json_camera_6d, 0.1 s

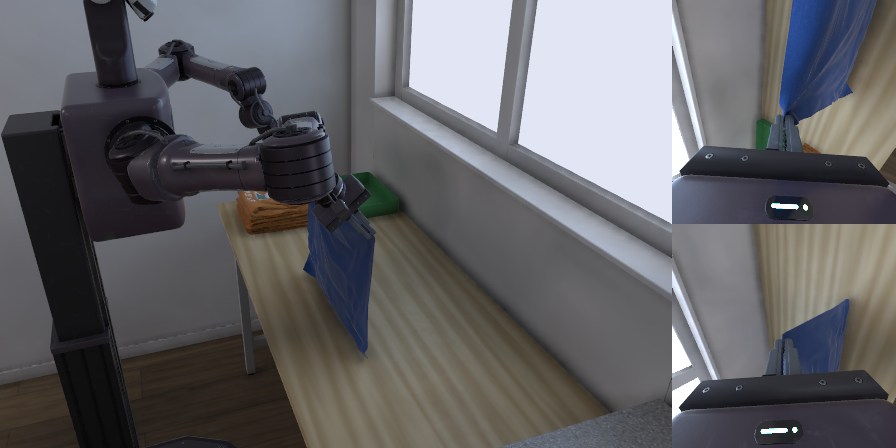R 67 15 1220, 59 59 55, -72 69 4, 2. L -73 -150 1546, 60 58 55, -71 70 4, 2. Base. Camera 892, -1 -89 -45
{"right": {"position": [0.067, 0.015, 1.220], "rotation": [0.358, 0.417, -0.835, -0.721, 0.692, 0.037], "gripper": 0.002}, "left": {"position": [-0.073, -0.150, 1.546], "rotation": [0.366, 0.415, -0.833, -0.713, 0.700, 0.036], "gripper": 0.002}, "base": [0.000, 0.000, 0.000]}

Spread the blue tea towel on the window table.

{"right": {"position": [0.098, 0.022, 1.236], "rotation": [0.358, 0.417, -0.835, -0.738, 0.675, 0.020], "gripper": 0.001}, "left": {"position": [-0.043, -0.142, 1.563], "rotation": [0.361, 0.414, -0.835, -0.732, 0.681, 0.021], "gripper": 0.001}, "base": [0.000, 0.000, 0.000]}
